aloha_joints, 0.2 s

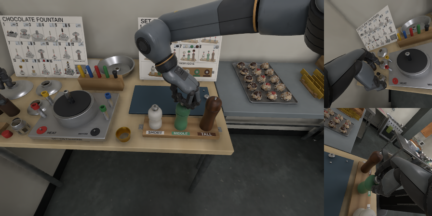R joints 113 36 -110 80 -62 105 -11, 489 -72 1021, 0 1 -100, -45 -90 -1, 31, tips 16 23 124, 26 71 125, 6 70 124, -13 40 67. L joints 55 134 -56 117 -81 53 -141, 444 445 1106, 0 1 -100, -89 -46 0, 56, tips 17 -10 124, 27 -83 125, 6 -83 124, -13 -40 66. Torso joints 642. Base. Head 0 49. Camera 128 1 1395, 66 0 -75, 0 -100 0
[0.966, 2.338, -0.985, 2.047, -1.422, 0.924, -2.468, 0.58, 0.017, -0.010, 0.124, 0.027, -0.083, 0.125, 0.006, -0.083, 0.124, -0.013, -0.040, 0.066, 1.975, 0.636, -1.926, 1.388, -1.086, 1.826, -0.194, 0.33, 0.016, 0.023, 0.124, 0.026, 0.071, 0.125, 0.006, 0.070, 0.124, -0.013, 0.040, 0.067, 0.642, 0.000, 0.000, 0.000, 0.000, 0.849]

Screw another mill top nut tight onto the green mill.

[0.967, 2.339, -0.983, 2.048, -1.421, 0.926, -2.468, 0.58, 0.017, -0.010, 0.124, 0.027, -0.082, 0.125, 0.006, -0.083, 0.124, -0.013, -0.040, 0.066, 2.040, 0.684, -1.905, 1.562, -1.296, 1.735, -0.503, 0.33, 0.016, 0.023, 0.124, 0.026, 0.071, 0.125, 0.006, 0.070, 0.124, -0.013, 0.040, 0.067, 0.641, 0.000, 0.000, 0.000, -0.001, 0.849]
